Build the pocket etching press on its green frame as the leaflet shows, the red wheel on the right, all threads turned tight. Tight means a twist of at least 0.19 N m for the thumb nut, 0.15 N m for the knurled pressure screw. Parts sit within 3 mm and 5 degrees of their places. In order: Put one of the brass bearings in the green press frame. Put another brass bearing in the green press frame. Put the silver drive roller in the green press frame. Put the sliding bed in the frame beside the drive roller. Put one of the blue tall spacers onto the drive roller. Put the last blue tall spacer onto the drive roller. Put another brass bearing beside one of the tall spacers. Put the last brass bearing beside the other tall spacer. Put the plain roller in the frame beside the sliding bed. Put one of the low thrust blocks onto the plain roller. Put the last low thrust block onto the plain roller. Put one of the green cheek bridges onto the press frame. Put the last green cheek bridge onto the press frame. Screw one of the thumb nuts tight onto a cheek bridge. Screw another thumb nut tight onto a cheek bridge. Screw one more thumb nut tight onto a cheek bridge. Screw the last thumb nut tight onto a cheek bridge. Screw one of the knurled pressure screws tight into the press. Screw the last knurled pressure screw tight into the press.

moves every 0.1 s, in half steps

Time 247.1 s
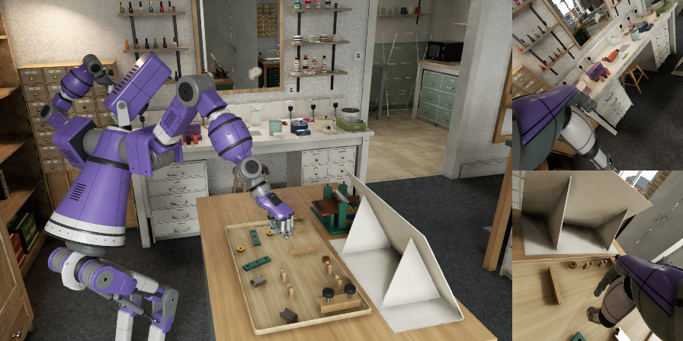C522 R514657497501600502578501438010t516528623i516563624m506543574r490540565e455554540 L327596708500600500483500401096t515512623i521394624m504394625r487393622e272601668

R440528416498532500500
R441528418498530500500
R443528422496530503500i500501500
R452524432496526503500
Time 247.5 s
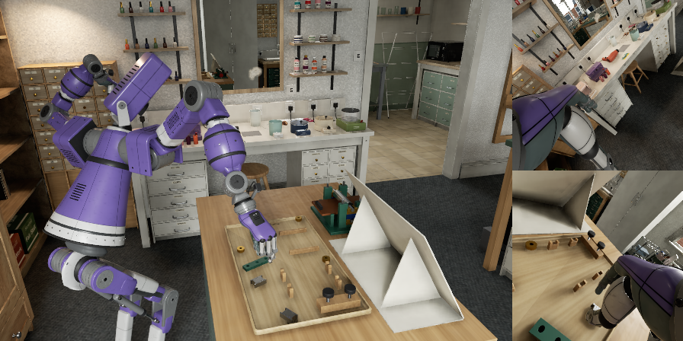C522 R503663481501600501564501423018t515523624i515570625m506543574r490541566e460559538 L327596708500600500483500401096t515512623i521394624m504394625r487393622e272601668

R463518450498520500500
R477512468500512500500
R489506484
hold
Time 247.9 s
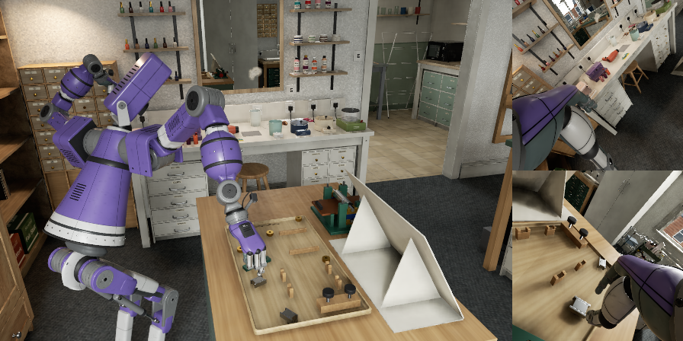C522 R496666471500600501554501416019t515523624i515570625m506543574r490541566e461562534 L327596708500600500483500401096t515512623i521394624m504394625r487393622e272601668

hold
hold
hold
R498516500498500500500
